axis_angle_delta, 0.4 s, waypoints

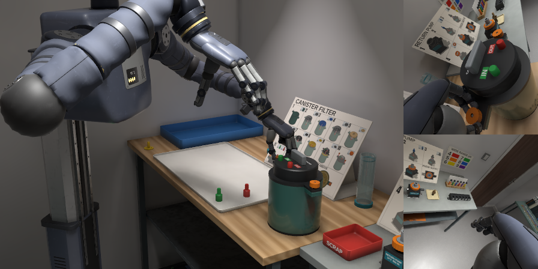R 448 -278 1362, 0 0 -100, 100 0 0, 96, tips 15 -12 123, 21 106 124, 4 106 125, -13 107 122, -28 104 102. L 458 335 1034, 0 0 -100, -98 18 0, 20, tips 15 -29 124, 24 -64 125, 6 -64 125, -10 -41 57, -22 -41 51. Base. Camera 667 -1116 1578, -29 91 -31, 95 31 -1

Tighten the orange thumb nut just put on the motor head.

right position: 0.0 0.0 0.0
left position: 0.0 0.0 0.1; rotation: 0.00 0.00 -1.00 2.0; gripper: 2.7; thumb: 0.0 0.4 0.0; index: 0.0 -0.4 0.0; middle: 0.0 -0.4 0.1; ring: 0.0 0.1 0.0; little: 0.1 0.1 0.1
base: 0.0 0.0 0.0
